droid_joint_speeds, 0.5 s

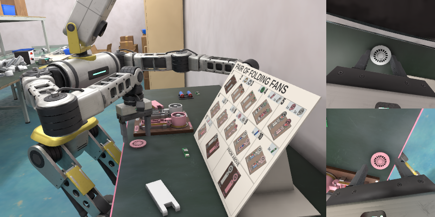R joints 87 34 -84 127 -89 95 -57, 313 -87 786, 0 0 -100, -51 -86 0, 76. L joints 91 13 -97 29 91 -83 46, 649 222 767, 11 7 -99, 50 -87 0, 57. Torso joints 228. Base. Camera 749 -743 1155, -42 84 -33, 90 43 -5

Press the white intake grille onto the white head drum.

[0.00, 0.00, 0.00, 0.00, 0.00, 0.00, 0.00, 0.31, 0.19, 0.39, 0.04, 0.81, 0.00, -0.13, 0.19, 0.54, 0.001, 0.000, 0.000, 0.000]
